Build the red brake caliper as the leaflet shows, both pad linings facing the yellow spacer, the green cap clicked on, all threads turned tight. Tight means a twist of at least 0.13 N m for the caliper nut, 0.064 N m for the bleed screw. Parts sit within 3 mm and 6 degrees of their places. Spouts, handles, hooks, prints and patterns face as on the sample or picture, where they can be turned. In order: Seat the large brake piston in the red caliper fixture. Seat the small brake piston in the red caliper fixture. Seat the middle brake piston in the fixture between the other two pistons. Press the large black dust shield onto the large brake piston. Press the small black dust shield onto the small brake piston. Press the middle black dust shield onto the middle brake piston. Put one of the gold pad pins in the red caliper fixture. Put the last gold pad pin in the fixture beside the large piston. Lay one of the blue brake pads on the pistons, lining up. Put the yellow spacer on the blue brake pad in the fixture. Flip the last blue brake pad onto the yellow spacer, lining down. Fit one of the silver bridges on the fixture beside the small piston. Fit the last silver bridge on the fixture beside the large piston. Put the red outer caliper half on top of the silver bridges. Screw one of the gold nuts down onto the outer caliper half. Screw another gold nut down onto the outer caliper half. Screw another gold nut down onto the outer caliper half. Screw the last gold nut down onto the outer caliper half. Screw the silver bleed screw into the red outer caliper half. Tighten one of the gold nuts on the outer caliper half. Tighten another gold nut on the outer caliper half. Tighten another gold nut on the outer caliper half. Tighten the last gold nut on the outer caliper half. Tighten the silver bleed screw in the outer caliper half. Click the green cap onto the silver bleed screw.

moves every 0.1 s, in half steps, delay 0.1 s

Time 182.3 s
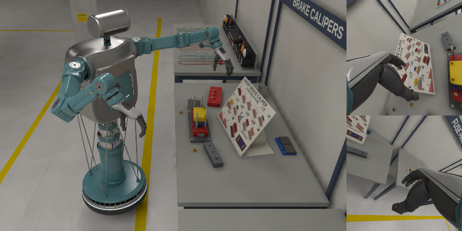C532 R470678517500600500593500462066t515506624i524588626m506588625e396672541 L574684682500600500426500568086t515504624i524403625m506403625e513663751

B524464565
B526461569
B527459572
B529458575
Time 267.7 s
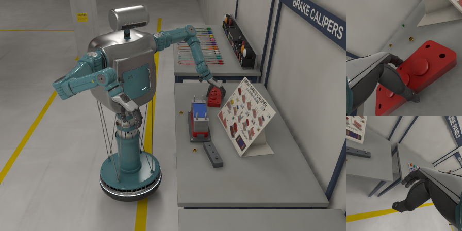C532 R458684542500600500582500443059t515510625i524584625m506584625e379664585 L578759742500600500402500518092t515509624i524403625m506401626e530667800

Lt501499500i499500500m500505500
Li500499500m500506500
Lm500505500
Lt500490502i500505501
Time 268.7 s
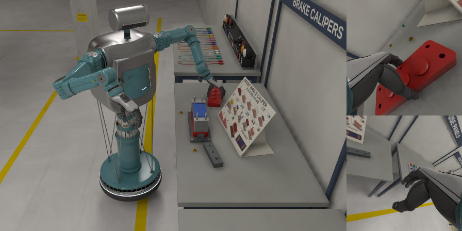C532 R458684542500600500582500443059t515510625i524584625m506584625e379664585 L578759742501600500402500518082t515503625i523406625m506406625e530667801

L502484501
L500472497500500500500
L499458492
L496442482
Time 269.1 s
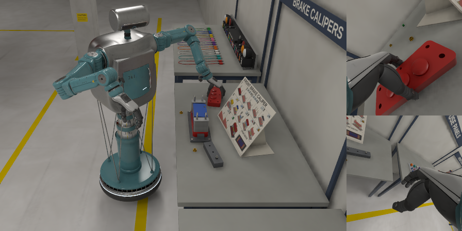C532 R459684542500600500582500443059t515510625i524584625m506584625e379664585 L578758743500600500402500518082t515503625i523406625m506406625e529667801

L492424477
L488412465500498500500
L483406456500496500500
L478404445500496500500
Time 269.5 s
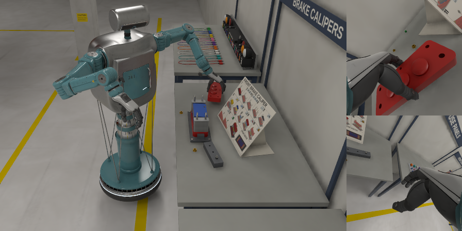C532 R459684542500600500582500443059t515510625i524584625m506584625e379664585 L577743737500600500401500517082t515503625i523406625m506406625e526666803

L479398440500496500500
L476398437500494500500
L475400435498494499500
L471410427498494499500t501453496i499527499m500526496
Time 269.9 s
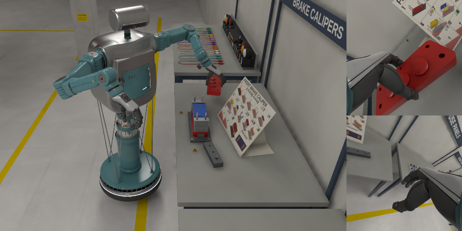C532 R459684542500600500582500443059t515510625i524584625m506584625e379664585 L572725725499600500401499513082t515503625i523406625m506406625e532665798

L469420419501494498500
L465438408500494500500e572482406
L463456400500494500500e569478390
L461472396500494500500e562476382
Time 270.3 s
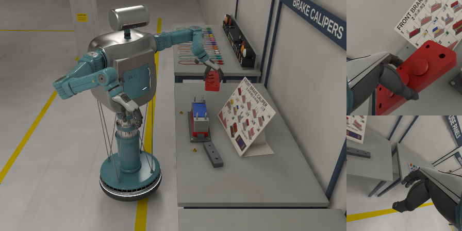C532 R459684542500600500582500443059t515510625i524584625m506584625e379664585 L565712707500600500400500509082t514503625i524406625m507406625e546662780

L458486397500494500500e550482371
L458490397498494499500e537484372
L458492397498494499500e524488370
L459488395500494500500e513490372
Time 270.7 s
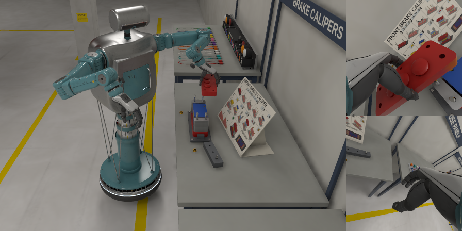C532 R459684542500600500582500443059t515510625i524584625m506584625e379664585 L557711686500600500400500504082t514503625i524406625m507406625e555659753

L458490397500496500500e501488375
L458492401500496500500e489474381
L462492409498496499500e479462394
L469496424t503451495i498525499m499524496e478464418
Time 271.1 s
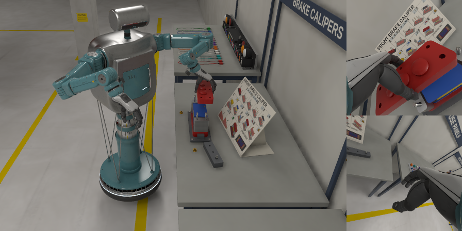C532 R459684542500600500582500443059t515510625i524584625m506584625e379664585 L548711664500600501400500500082t514503625i524406625m507406625e553655727

L476502441e479482436
L486510465e488502462
L492512484e494508481
L497504498e497506493
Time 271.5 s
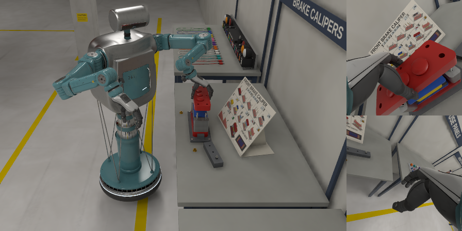C532 R459684541500600500582500443059t515510625i524584625m506584625e379664585 L544714653500600500400500499082t515502625i524405625m506405625e550655718

Le498496499
hold
hold
hold
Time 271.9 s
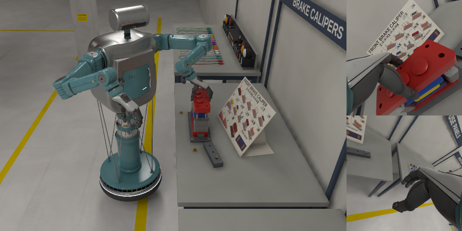C532 R459684542500600500582500443059t515510625i524584625m506584625e379664585 L544716653500600500400500499082t515502625i524405625m506405625e550655718

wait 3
L498488503
hold
hold
L498488499
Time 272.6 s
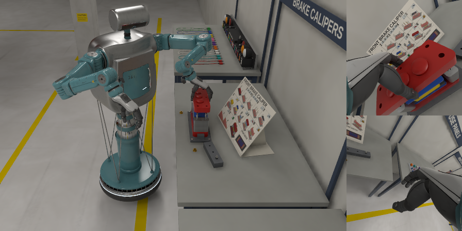C532 R459684542500600500582500443059t515510625i524584625m506584625e379664585 L544716653500600500400500500082t515502625i524405625m506405625e550655718

hold
L498494499
L497504498503500500500
L497510498
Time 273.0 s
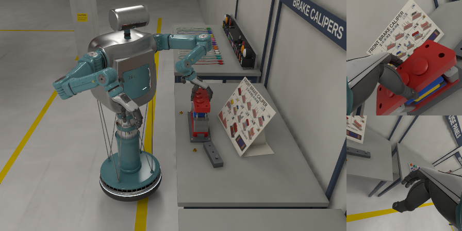C532 R459684542500600500582500443059t515510625i524584625m506584625e379664585 L544716653500600500400500500082t515502625i524405625m506405625e550656717

L498508499
L499502502
hold
L497490500
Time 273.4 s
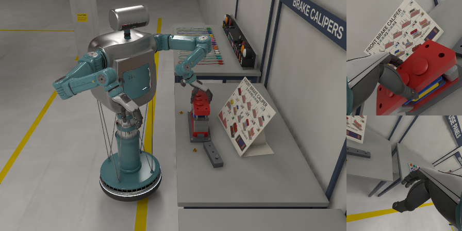C532 R459684542500600500582500443059t515510625i524584625m506584625e379664585 L544720653500600501400500500082t515502625i524405625m506405625e550657716

hold
hold
L500500500
L499514502
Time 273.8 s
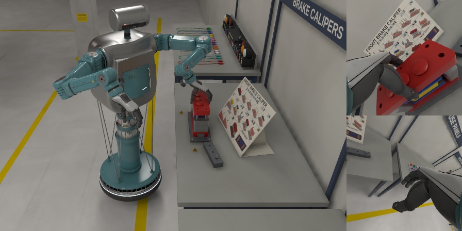C532 R459684542500600500582500443059t515510625i524584625m506584625e379664585 L544720653501600501400501500082t515502625i524405625m506405625e550658716

L497524500
L497522500e497512493
L499516502e497508493
L499510502e498506496
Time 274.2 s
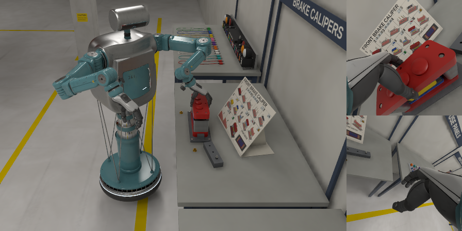C532 R459684542500600500582500443059t515510625i524584625m506584625e379664585 L544727653501600501400501499082t515502625i524405625m506405625e550661715

L499502502e498502496
Le500498500
hold
hold
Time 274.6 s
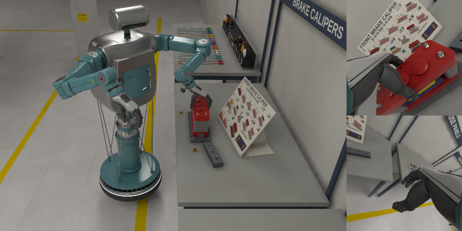C532 R459684542500600500582500443059t515510625i524584625m506584625e379664585 L544729653501600501400501500082t515502625i523405625m506405625e550662715

hold
L499500502t501475501i499513501m500513499
Lt499500500i500501500m500501500
Lt500501500i500499500m500499500
L500496500t500501500i500498500m500499500
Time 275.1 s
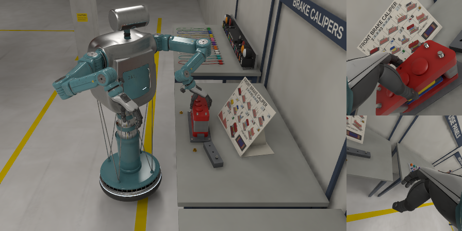C532 R458684542500600500582500443059t515510625i524584625m506584625e379664585 L544729653501600501400501500085t515504625i524404625m506404625e550662715

L500486500t500501500i500498500m500498500
L499474502t500501500i500498500m500497500e498480499
L499466502t500506499i500493500m500492500
L500468500i500494500m500493500
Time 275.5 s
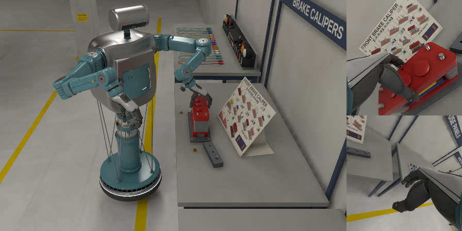C532 R458684542500600500582500443059t515510625i524584625m506584625e379664585 L544725653501600501400501499090t515506624i524401625m506402625e550659716

L500480500t500503499
Lm500499500
hold
L500500500
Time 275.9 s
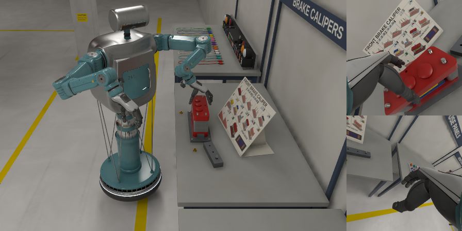C532 R458684542500600500582500443059t515510625i524584625m506584625e379664585 L544721653501600501400501500096t515510623i524396625m506396625e550658716

hold
hold
hold
L501502498
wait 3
L500478500500504500500t500490501i500505501m500505500
